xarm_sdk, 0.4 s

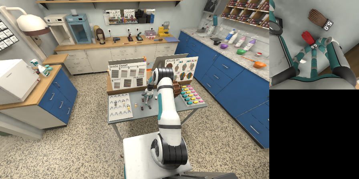R 641 -116 18, 0 0 -100, 88 -48 0, 93, tips 0 -119 127, 18 -3 145, 13 18 147, -13 18 147, -17 -3 145. Base. Head -11 48. Camera 21 171 906, 65 -13 -75, -19 -98 0
arm.set_servo_cartesian([641.3, -116.1, 18.1, -179.9, 0.1, 61.6])
arm.set_gripper_position(499)
arm.move_thumb(0.0, -118.6, 127.2)
arm.move_index(17.5, -3.0, 145.3)
arm.move_middle(13.0, 18.3, 147.1)
arm.move_ring(-13.1, 18.0, 146.8)
arm.move_little(-17.2, -3.0, 144.6)
base.move(0.0, 0.0, 0.0)
head.move(-10.8, 48.2)

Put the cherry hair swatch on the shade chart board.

arm.set_servo_cartesian([641.3, -115.9, 20.1, -179.9, 0.1, 61.6])
arm.set_gripper_position(500)
arm.move_thumb(0.0, -118.6, 127.4)
arm.move_index(2.7, -3.2, 137.5)
arm.move_middle(13.1, 18.2, 147.1)
arm.move_ring(-13.0, 18.0, 146.9)
arm.move_little(-4.2, -3.1, 137.5)
base.move(0.1, -0.1, 0.0)
